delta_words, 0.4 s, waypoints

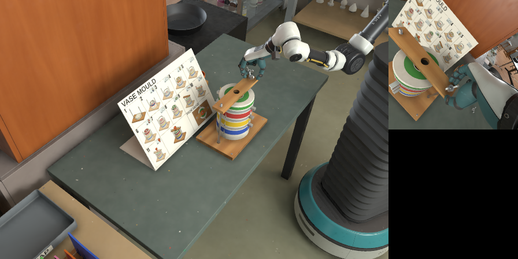R 226 919 1173, 0 100 0, -94 -1 34, 35, tips 16 20 124, 24 70 126, 6 71 125, -10 40 64, -22 40 58. Base. Camera 1148, 0 72 69, 100 0 0

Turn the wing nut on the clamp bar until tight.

R up 3 tipaway 0 close 6t499504500i500498500m501498500r500500501l500500501 B500500500
